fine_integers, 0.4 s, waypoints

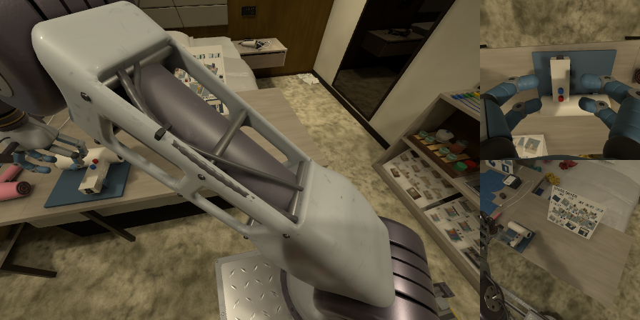R 684 591 165, 1 1 -100, 2 100 1, 51, tips 19 -33 132, 18 33 132, -18 34 132, -18 -34 132. Base. Camera 292 175 559, 62 -12 -78, -20 -98 0
68362,59083,16458,369,31308,120,5084,1864,-3349,13227,1842,3335,13220,-1842,3375,13238,-1842,-3406,13196,0,0,0

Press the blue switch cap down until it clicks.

67734,59006,17458,462,31381,-106,5097,1863,-3299,13238,1842,3314,13231,-1842,3314,13236,-1842,-3306,13196,0,30,1
